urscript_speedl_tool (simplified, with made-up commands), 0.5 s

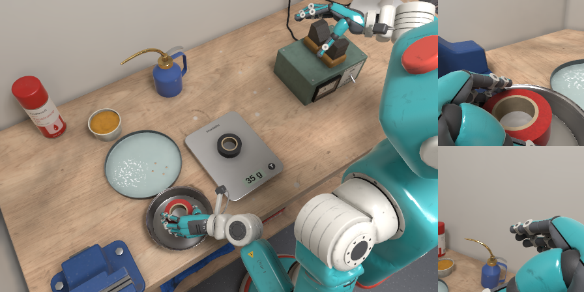R 171 452 499, -79 57 -23, -49 -35 80, 63, tips 10 -8 81, 14 69 82, 3 70 83, -8 70 80, -19 69 68. L -68 755 282, -41 65 64, 89 14 43, 58, tips 5 -1 82, 14 -69 82, 2 -69 82, -10 -66 80, -18 -66 68. Camera 1702, 2 86 51, 100 -2 0

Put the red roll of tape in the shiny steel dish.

right: speedl(in_tool([0.000, 0.000, 0.000, 0.00, 0.00, 0.00]), a=5)
right: rq_move(0)
right: set_thumb([0.000, 0.000, 0.000])
right: set_index([0.000, 0.000, 0.000])
right: set_middle([0.000, 0.000, 0.000])
right: set_ring([0.000, 0.000, 0.000])
right: set_little([0.000, 0.000, 0.000])
left: speedl(in_tool([-0.050, 0.008, 0.040, 0.00, 0.00, 0.00]), a=5)
left: rq_move(81)
left: set_thumb([0.000, 0.000, 0.000])
left: set_index([0.000, 0.000, 0.000])
left: set_middle([0.000, 0.000, 0.000])
left: set_ring([0.000, 0.000, 0.000])
left: set_little([0.000, 0.000, 0.000])
